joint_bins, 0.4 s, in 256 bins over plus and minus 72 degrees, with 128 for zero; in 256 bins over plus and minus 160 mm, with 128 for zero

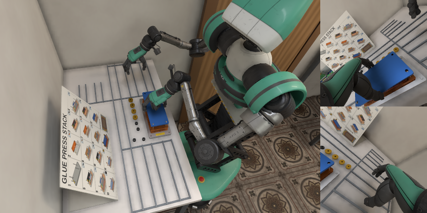R joints 2 36 13 129 39 -88 10, 432 -314 119, -1 0 -100, 100 8 -1, 73, tips 15 3 124, 24 91 126, 7 91 125, -10 40 66, -22 39 59. L joints 53 13 -75 116 12 -106 78, 382 -72 86, 1 1 -100, -100 0 -1, 82, tips 15 1 125, 23 -96 126, 7 -96 125, -10 -43 56, -22 -42 50. Torso joints 264. Base. Camera 585 576 948, -21 -59 -78, -97 25 6

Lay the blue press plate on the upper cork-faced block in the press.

128 128 128 128 128 128 128 195 128 128 128 128 128 128 128 128 128 128 128 128 128 128 128 127 129 127 127 126 130 129 179 127 129 128 128 128 128 128 128 128 128 128 128 128 128 128 128 128 128 128
